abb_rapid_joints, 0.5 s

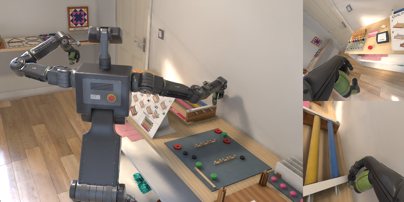R joints 41 66 -19 41 79 -59 -34, 473 -699 926, -1 0 -100, 99 -15 -1, 21, tips 15 26 124, 24 61 126, 6 63 126, -10 40 65, -21 39 60. L joints 83 73 -49 126 86 -89 36, 400 267 1168, 0 -1 -100, -96 27 0, 16, tips 17 -26 107, 17 -69 108, 6 -44 74, -10 -40 66, -22 -39 60. Torso joints 460. Base. Camera -1476 -281 1857, 90 1 -44, 4 -100 6
T_ROB_R: MoveAbsJ [40.7,65.5,-18.6,40.7,78.6,-59.2,-33.7], vmax, fine, tool0;
T_ROB_R: g_MoveTo 21.0;
T_ROB_R: Set_thumb [15.3,26.4,124.4];
T_ROB_R: Set_index [24.1,61.3,125.6];
T_ROB_R: Set_middle [6.4,63.5,125.6];
T_ROB_R: Set_ring [-9.6,40.5,65.5];
T_ROB_R: Set_little [-20.9,39.3,59.5];
T_ROB_L: MoveAbsJ [83.0,72.6,-49.1,126.1,86.4,-89.0,36.5], vmax, fine, tool0;
T_ROB_L: g_MoveTo 15.6;
T_ROB_L: Set_thumb [16.8,-25.8,106.6];
T_ROB_L: Set_index [16.9,-68.9,108.1];
T_ROB_L: Set_middle [6.4,-43.8,73.8];
T_ROB_L: Set_ring [-9.9,-40.3,66.0];
T_ROB_L: Set_little [-21.6,-39.1,59.9];
Set_torso [460.3];
Set_base [0.0,0.0,0.0];

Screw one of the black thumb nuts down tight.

T_ROB_R: MoveAbsJ [40.8,65.5,-18.6,40.6,78.6,-59.3,-33.7], vmax, fine, tool0;
T_ROB_R: g_MoveTo 3.5;
T_ROB_R: Set_thumb [17.4,50.2,117.0];
T_ROB_R: Set_index [22.0,50.6,121.5];
T_ROB_R: Set_middle [5.9,50.7,120.0];
T_ROB_R: Set_ring [-9.5,40.4,58.8];
T_ROB_R: Set_little [-20.1,39.9,55.1];
T_ROB_L: Set_thumb [16.7,-25.8,106.6];
T_ROB_L: Set_index [17.0,-68.6,108.2];
T_ROB_L: Set_middle [6.5,-43.9,73.9];
T_ROB_L: Set_ring [-10.0,-39.7,65.7];
T_ROB_L: Set_little [-20.6,-39.1,59.4];
